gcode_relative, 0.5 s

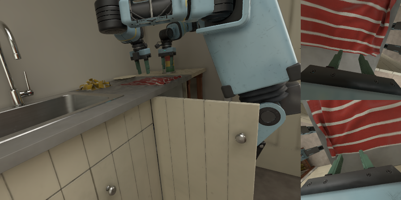R 417 -127 984, 0 10 -99, 100 -8 -1, 50. L 453 103 987, -1 -12 -99, -100 8 0, 50. Base. Camera -70 836 1064, 55 -80 -26, -84 -53 -12

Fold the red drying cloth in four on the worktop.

T1 G91 G1 X38.7 Y2.6 Z-29.9 A0.4 B-0.1 C-1.1 S47.2
T2 G91 G1 X28.9 Y-9.1 Z-30.3 A0.8 B-0.2 C-1.2 S47.5
